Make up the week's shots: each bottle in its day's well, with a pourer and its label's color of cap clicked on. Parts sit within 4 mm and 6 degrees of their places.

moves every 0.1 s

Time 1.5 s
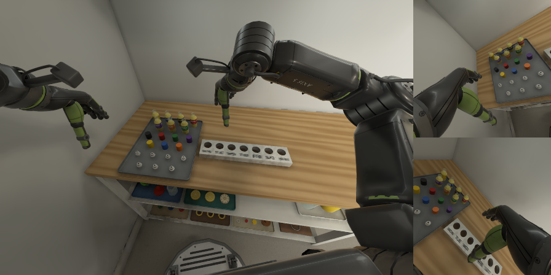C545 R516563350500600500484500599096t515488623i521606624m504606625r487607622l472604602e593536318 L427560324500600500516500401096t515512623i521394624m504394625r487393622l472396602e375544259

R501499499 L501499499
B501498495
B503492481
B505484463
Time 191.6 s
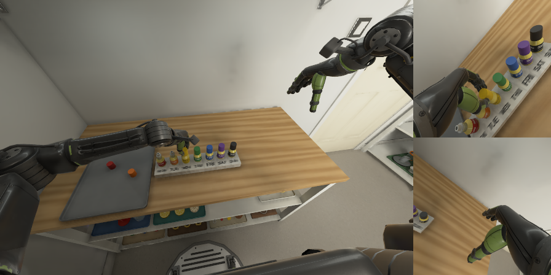C545 R583557360500600500484500599096t515488623i521606624m504606625r487607622l472604602e627545283 L477614352502600501481501402021t515471624i523435625m507436624r490457556l478458551e402563294

L499509498t502479493i499511496m499508497
Lt503476492i499513496m499510497
L499503499t503474490i498514495m499511496
L499498499
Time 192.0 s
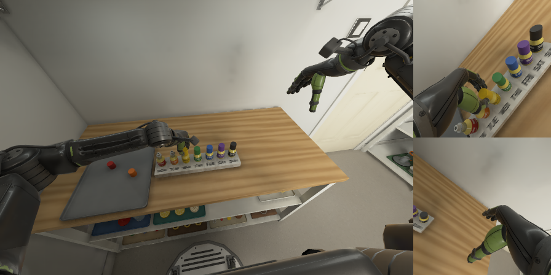C544 R583557360500600500484500599096t515488623i521606624m504606625r487607622l472604602e627545284 L477615352502600501482501402020t515471624i524436625m506437624r490457556l478458551e402564294

L499495499
L499493498e500494501
L499493498e500494501
L499495498
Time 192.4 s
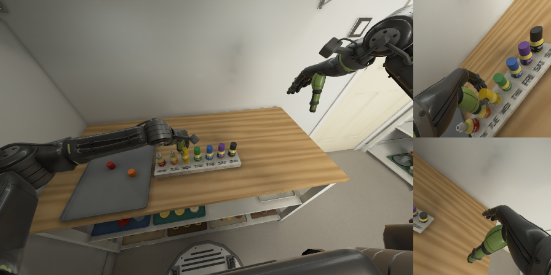C545 R583557360500600500484500599096t515488623i521606624m504606625r487607622l472604602e627545283 L477613351502600500482501402020t515471624i523435625m506436625r490457556l478458551e402562293

Lt503476491m500510496
hold
hold
L500501499t503477492i498513496
L500503499t502482495i499510497m500507498
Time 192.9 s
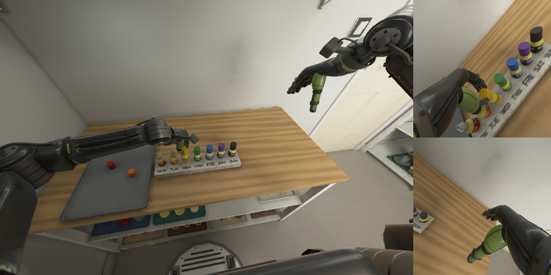C545 R583557360500600500484500599096t515488623i521606624m504606625r487607622l472604602e627545283 L476613351502600500482501402020t515471624i523435625m506436625r490457556l478458551e402562294

L499503499t501494498i500504499m500503499
L499501499t500501500i500499500m500499500
Lt500503500i499497500m500497500
L499496499t500504500i499495500m500495500
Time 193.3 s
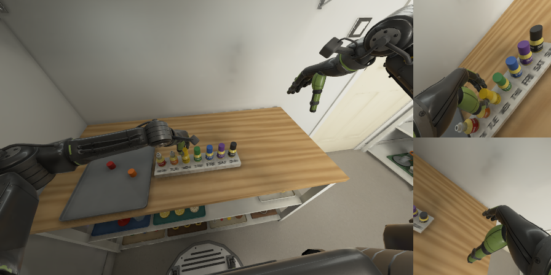C545 R583557360500600500484500599096t515488623i521606624m504606625r487607622l472604602e627545283 L477614351502600500482501402024t515473624i524434625m506435625r490457556l478458551e402563294

L499484499t500508500i500492500m500492500r500502504l501502503
L495472498t500506500i500494500r500501504l500501503
L481472494i500497500r500502507l500501504
L465480490t500501500l500501502
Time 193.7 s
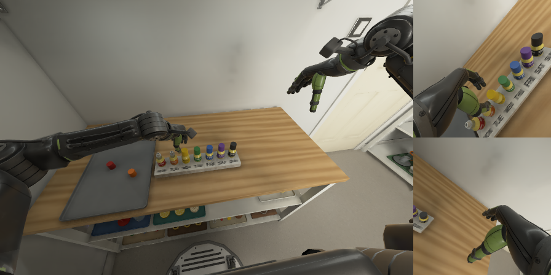C545 R583558360500600500484500599096t515488623i521606624m504606625r487607622l472604602e627545283 L473606350502600501481501402038t515480624i523427625m506427625r490459560l478459554e399559292

L454492488r500500504l501502504e466492470
L449502487r500500502e466496465
L448507487500500501500r500500502l501501503e469499463
L449508487r500500502
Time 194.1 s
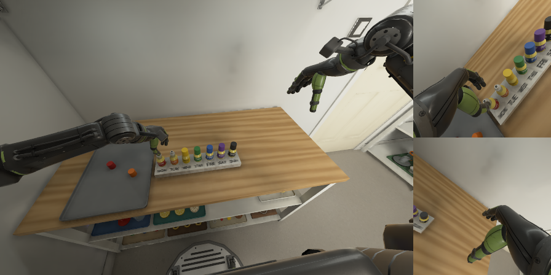C545 R583557360500600500484500599096t515488623i521606624m504606625r487607622l472604602e628545283 L453605345502600501482501402038t515480624i523427625m506427625r490459564l479461558e385557277

L449507486r500500502l500500502
L448507486499500501500
L449507486
L450509487
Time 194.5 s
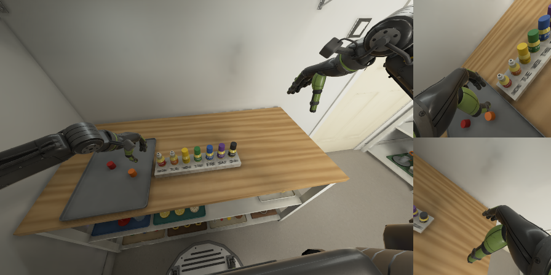C545 R583557360500600500484500599096t515488623i521606624m504606625r487607622l472604602e628545283 L431609339501600500481500402038t515480624i523427625m506427625r490459566l479461560e375557259

L458520489500500501500
L469530492
L484531495
L495524498e500502500
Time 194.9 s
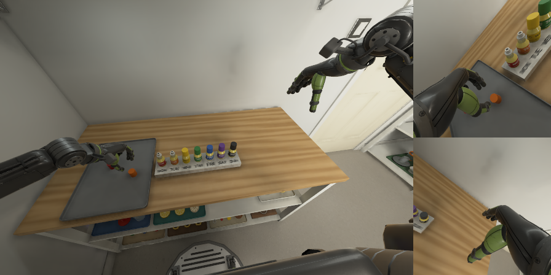C544 R583557360500600500484500599096t515488623i521606624m504606625r487607622l472604602e628545284 L418618336500600500481500402038t515480624i523427625m506427625r490459566l478461560e372559250

L500514498e501500503
L500503499e500501500
hold
hold
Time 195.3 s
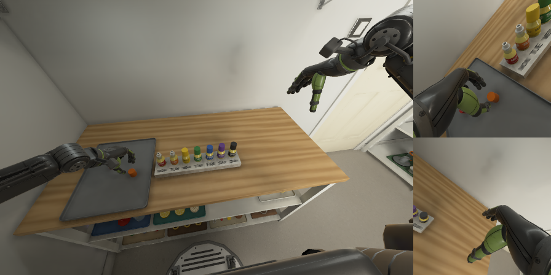C545 R583557360500600500484500599096t515488623i521606624m504606625r487607622l472604602e628545284 L418623336500600500481500402038t515480624i523427625m506427625r490459566l478461560e372559250

L500508498
L500516498
L500517498
L500514498t500495500i500505500m501505500
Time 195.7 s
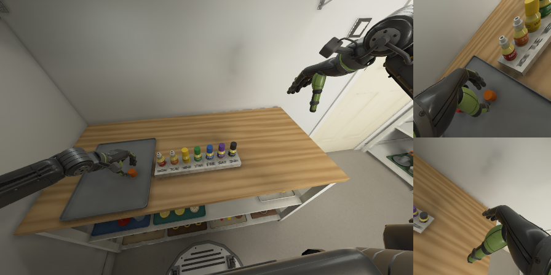C545 R583557360500600500484500599096t515488623i521606624m504606625r487607622l472604602e628545284 L417628335500600500482500402038t515480624i523427625m506427625r490459566l478461560e372561250

L501512498t500498500i500501500m501500500
L500511498t501489498i500504499m500505499r500500498l500499498
L500506499t500497500i500504500m500504500r500501500l501500500
Li500503501
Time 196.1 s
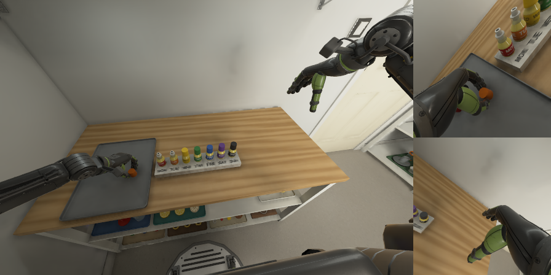C545 R583557360500600500484500599096t515488623i521606624m504606625r487607622l472604602e628545284 L417633335500600500482500402029t515474623i523430625m506430625r490459565l478461559e373562251

Lt500500501i500503501m500503501r500500501l500500501
Lt500498501i500505500m500504500
Lm500504500
Lt500497499i500503499m500502499
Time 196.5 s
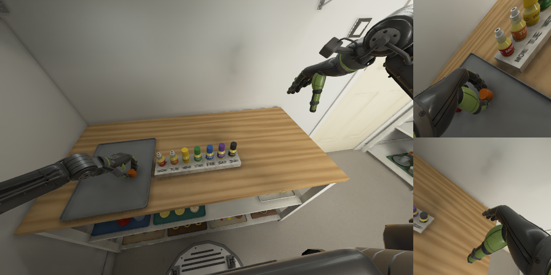C545 R583557360500600500484500599096t515488623i521606624m504606625r487607622l472604602e628545284 L418633335500600500482500402024t515474625i524435626m506435625r490460566l478461560e373563251

Lt501485496i499506498m500505498r500500498l501500498
Lt502475491i499511496m499510495r500500497
L500497500t503473490i498513496m499512495l501500497
L501485500t503473490i498515495m499513495r500500497
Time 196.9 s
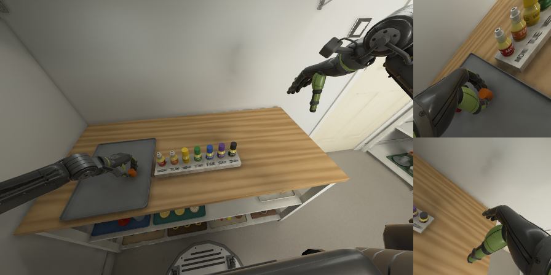C545 R583557360500600500484500599096t515488623i521606624m504606625r487607622l472604602e628545284 L418633335500600500482500402020t515471624i524435625m506436625r490460564l479461558e373562251

L504471501r500500497l501500497
L510460503t503475491r500500497
L519455505r500500497l500500498
L529458508t503476492i498513496m500511496r500500497l500500498e505490520
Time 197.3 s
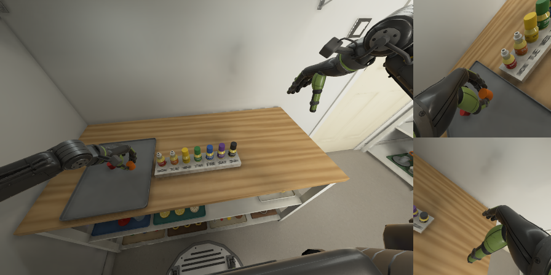C545 R583557360500600500484500599096t515488623i521606624m504606625r487607622l472604602e628545284 L422618337500600500482500402020t515471624i524436625m506436625r490460561l479461555e373559252

L537465510t503477492l500500498e509491529
L543473512t503478493i498512497m500510496r500499497l500499498e514495536
L546479513t503479493e518495540
L548482513t503480494i498511497l500499499
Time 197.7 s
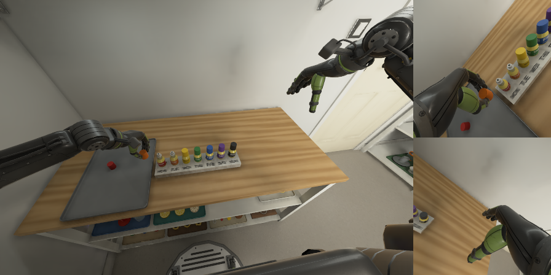C545 R583558360500600500484500599096t515488623i521606624m504606625r487607622l472604602e628545283 L437607341500600500481500402020t515471624i524436626m506436625r490459558l479460552e378556267

L548484512t502482494m500509496r499499499l500499499
L548486513t502483495i498510497m500508497
L543493512t502484495m500507497r499499499l500499499
L529504508r500498499
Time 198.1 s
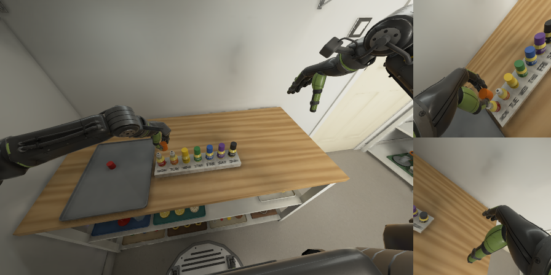C545 R583557360500600500484500599096t515488623i521606624m504606625r487607622l472604602e627545283 L460601348499600500481500402020t515471624i524435626m506436625r490458556l478459551e390555284

L514514503
L503512499t502482495m500508497
L499504498t502480494i499511496m500509497
hold
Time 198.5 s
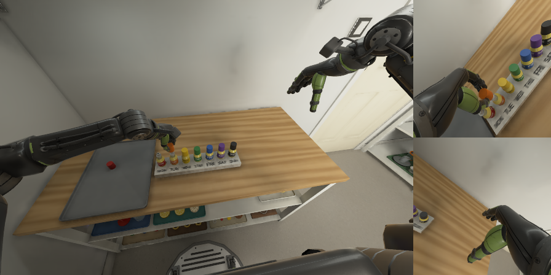C545 R583557360500600500484500599096t515488623i521606624m504606625r487607622l472604602e628545283 L463605349499600500481500402020t515471624i524436626m506436625r490457556l478458551e393557287

hold
L500505499501500498500i498511497
L500510498
L499512497500500498500e499504498
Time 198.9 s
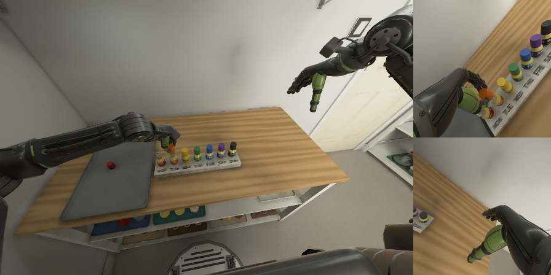C545 R583557360500600500484500599096t515488623i521606624m504606625r487607622l472604602e627545283 L464607349501600501481501402020t515471624i524436625m507436625r490457556l478458551e392559286

L499510498500500498500
L499509499
L499510499t503481494
L499510499
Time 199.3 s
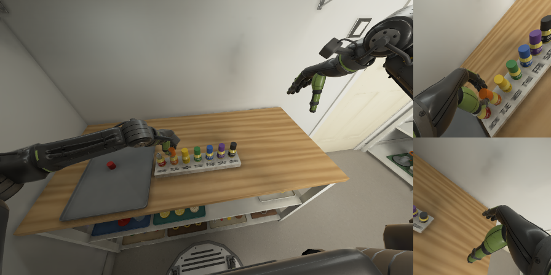C545 R583558360500600500484500599096t515488623i521606624m504606625r487607622l472604602e628545283 L464612349503600500482501402020t515471624i524436626m507436625r490457556l478458551e392561285

L499509499t503482495i498510497m499508497
L499509499
L500509499
L499509498t502482494
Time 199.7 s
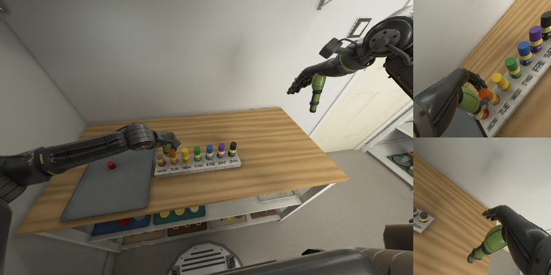C544 R583557360500600500484500599096t515488623i521606624m504606625r487607622l472604602e628545284 L464615350503600501481502402020t515472624i524436625m506437625r490457556l478458551e392563285

Lt502480494i498510497
L499503499t503479493i498511497m500508497
L499498499t503476492i498512496m500509496
L499495499t503475491i498513496m500510496
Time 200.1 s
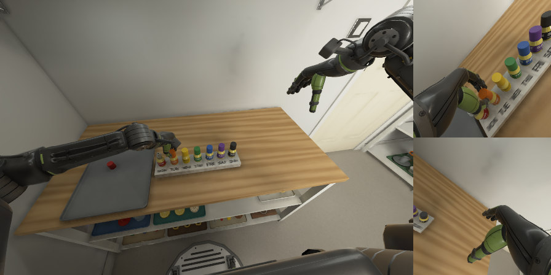C545 R583558360500600500484500599096t515488623i521606624m504606625r487607622l472604602e627545284 L464615349503600501482501402020t515471624i523436625m506437625r490457556l478458551e392563285

L499493499
L499493498
Lt503477492m500510496
Lt502478493i498513496
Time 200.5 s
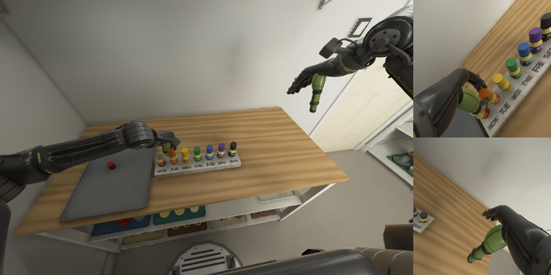C545 R583558360500600500484500599096t515488623i521606624m504606625r487607622l472604602e628545283 L464613349503600500482501402020t515471624i523436626m506436625r490457556l478458551e392562285

Lt502480493i498512496m500509496
Lt502481494i499511496m500507497
L499501499t502482495i499510497
L500503499t501487496i499508498m500505498
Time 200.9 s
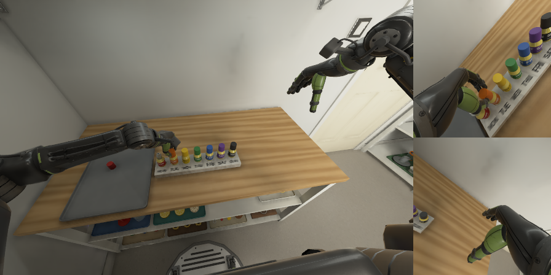C545 R583558360500600500484500599096t515488623i521606624m504606625r487607622l472604602e628545283 L463614349503600500481501402020t515471624i524436625m506436625r490457556l478458551e392562285

L500503499t500496499i499503499m500502499
L499501499t500501500i499499500m500499500
L499499499t500503500i499497500m500497500
L499496499t500504500i500495500m500495500
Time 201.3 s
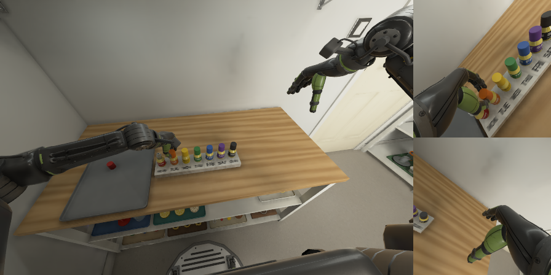C545 R583558360500600500484500599096t515488623i521606624m504606625r487607622l472604602e628545283 L464615349503600500482501402024t515474624i523434626m506435625r490457556l478458551e392563285

L499483499t500507500i500491500m500491500r500502504l500501504
L494471499i500494500m500494500l500501503
L477475498t500503500i500497500r500502507l501502506e487485488
L459487498r500500504l500500503e478489476
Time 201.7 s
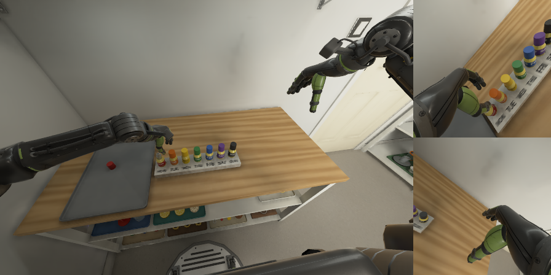C545 R583558360500600500484500599096t515488623i521606624m504606625r487607622l472604602e627545283 L457606349503600501482501402038t515480624i523427626m506427625r490459561l478460555e389558283

L448502497500500501500r500500504l500500503e475494469
L445511497r500500502l500500502
L445514497r500500502
L446515497r500500502
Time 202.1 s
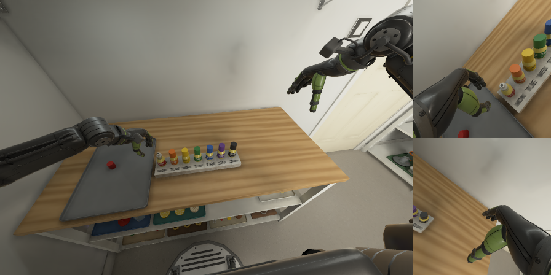C545 R583557360500600500484500599096t515488623i521606624m504606625r487607622l472604602e628545283 L437609348502600501482501402038t515480624i523427626m506427625r490459564l478460558e379557268

L445515498500500501500l501500501
L446515497r500501501
L446514497500500501500
L445514497l500501501
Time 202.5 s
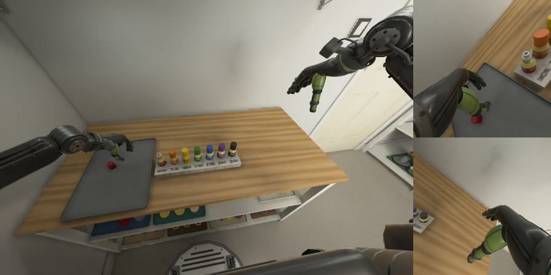C545 R583557360500600500484500599096t515488623i521606624m504606625r487607622l472604602e628545283 L411617347501600501481501402038t515480624i523427626m506427625r490460566l479460559e374558256

L446514497500500501500
L449514497e496497488
L459511498500500501500e498499493
L471507499e499501495
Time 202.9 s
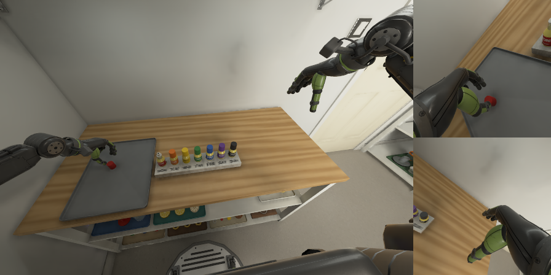C545 R583557360500600500484500599096t515488623i521606624m504606625r487607622l472604602e628545284 L391622346500600500481500402038t515480624i523427626m506427625r490460566l479461560e372558251

L485503498
hold
L500499499
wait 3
L501499499
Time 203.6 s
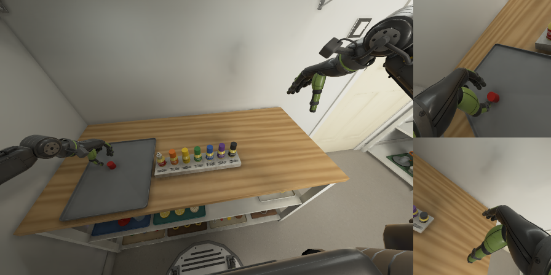C545 R583557360500600500484500599096t515488623i521606624m504606625r487607622l472604602e628545283 L389623346500600500482500402038t515480624i523427626m506427625r490460566l479461560e372558250

L502499499
hold
hold
hold
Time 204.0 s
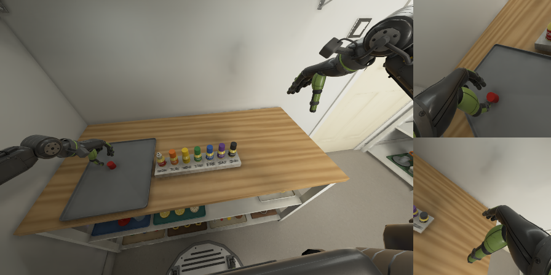C545 R583557360500600500484500599096t515488623i521606624m504606625r487607622l472604602e628545283 L389623346500600500482500402038t515480624i523427626m506427625r490460566l479461560e372559250

L499508499
L499516498
L500517497
L500513498t500495500i500506499m500505500
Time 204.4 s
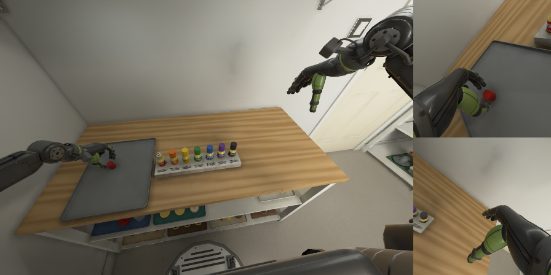C545 R583557360500600500484500599096t515488623i521606624m504606625r487607622l472604602e628545283 L389629345500600500482500402037t515480624i523427626m506427625r490460566l479461560e373560251

L500512499t500490500i500506499m500510500
L500511499i500505500m500506500
L500506499t500497500i500503500m500505500
Lt500502500i500503500m500499500
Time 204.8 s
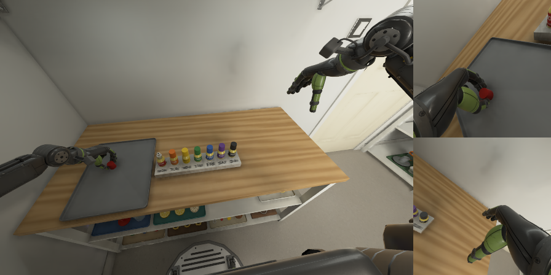C545 R583557360500600500484500599096t515488623i521606624m504606625r487607622l472604602e628545284 L389633345500600500482500402024t515473624i523432625m506434625r490460566l479461560e373562251

Lt500495499i500502500m500503499
Lt502483495i499506498m500507497r500499498l501499498
Lt503475491i499509497m500511495r500500497
Lt502482494i499508498m500509497l501500497
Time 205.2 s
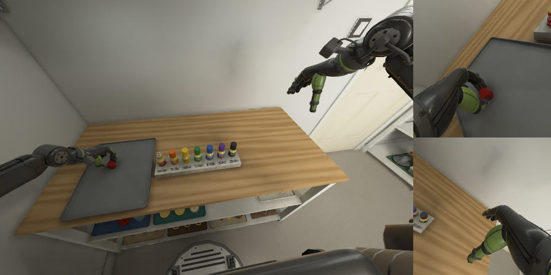C545 R583557360500600500484500599096t515488623i521606624m504606625r487607622l472604602e628545283 L389633345500600500482500402020t516470623i524433625m506435625r490460564l479460558e373562251

Lt501482495i499509498m500510497r500500497l500500497
Lr500500497
L502498499t501481494i499510497m499511496r500500497l500500498
L510490499t502480493r500500497l501499498
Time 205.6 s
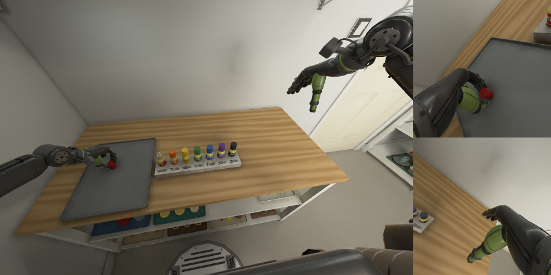C545 R583557360500600500484500599096t515488623i521606624m504606625r487607622l472604602e628545283 L389633345500600500482500402020t515470624i524434625m506436625r490460560l479461555e373562251

L521480500l501499498
L534474501t502479493i498510497r500499497l500499498
L544474500l500500498
L549474500t502477492i498511497m500512495l500499498
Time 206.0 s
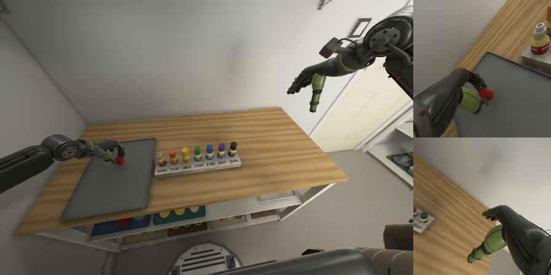C545 R583557360500600500484500599096t515488623i521606624m504606625r487607622l472604602e628545284 L405622346500600500482500402020t515470624i524434625m506436625r490459558l479460552e373560253

L549474500t502475490i498513496m500513494r499499499e505494517
L549474500l500499499e506494519
L549475500r500499499e508496522
L549475500t502475491r500499499e510495525
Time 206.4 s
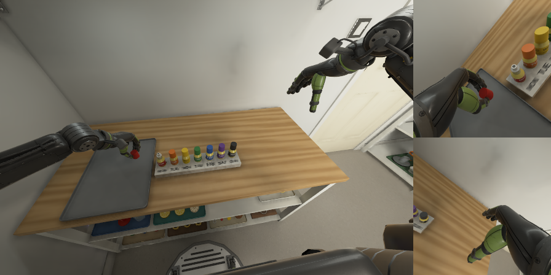C545 R583557360500600500484500599096t515488623i521606624m504606625r487607622l472604602e628545283 L426612346500600500482500402020t515470624i523434625m506436625r490458557l478458551e375558260

L549475500e514494530
L548475500e515493530
L546478500
L534491499
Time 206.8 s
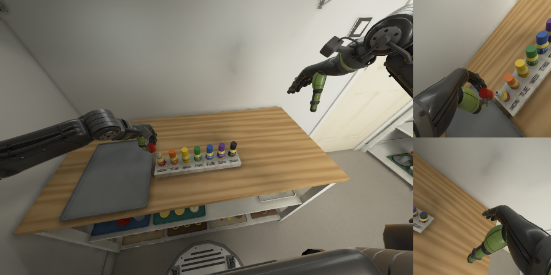C545 R583557360500600500484500599096t515488623i521606624m504606625r487607622l472604602e627545284 L446602347499600500481500402020t515470624i523434625m506436625r490458556l478458551e382554273

L520505499500500499500
L508508499
L501503499
Lt502476491r500499500
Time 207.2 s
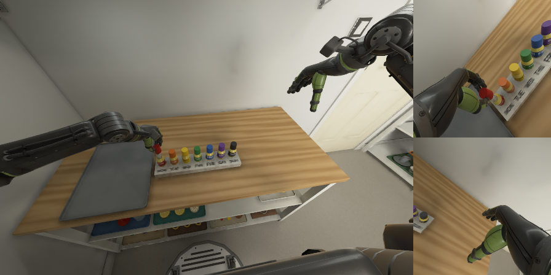C545 R583557360500600500484500599096t515488623i521606624m504606625r487607622l472604602e628545283 L450605347500600500482500402020t515470624i523434625m506436625r490458556l478458551e384556276

hold
hold
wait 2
L498499499
hold
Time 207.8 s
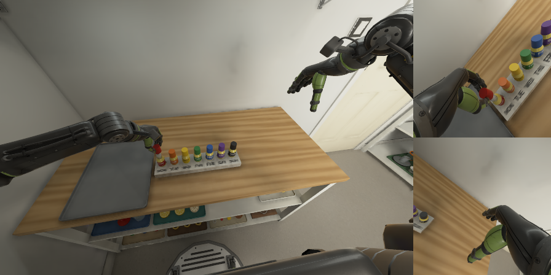C545 R583557360500600500484500599096t515488623i521606624m504606625r487607622l472604602e628545283 L449605347500600500482500402020t515470624i523434625m506436625r490457556l478458551e384556276

hold
hold
L499504498
L499509497
L499512497
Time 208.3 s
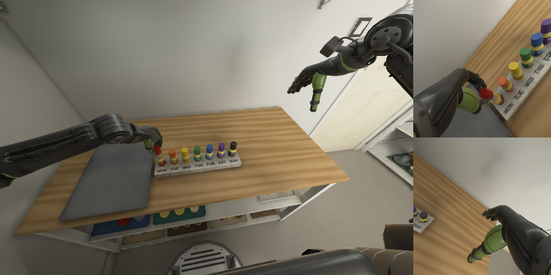C545 R583557360500600500484500599096t515488623i521606624m504606625r487607622l472604602e628545283 L449607346500600500481500402020t515470624i523434625m506436625r490457556l478458551e384557276

L499511498
L499510499
L499509499
L500510499
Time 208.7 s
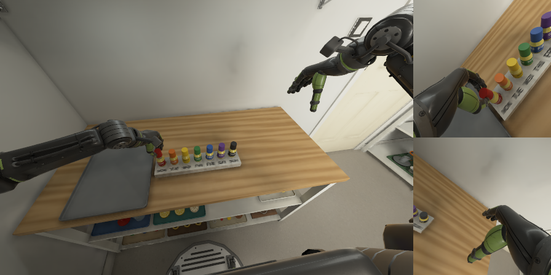C545 R583557360500600500484500599096t515488623i521606624m504606625r487607622l472604602e628545284 L449611346500600500482500402020t515470624i523434625m506436625r490457556l478458551e384559276

L500510499
L499509499
L499509499
L499509498
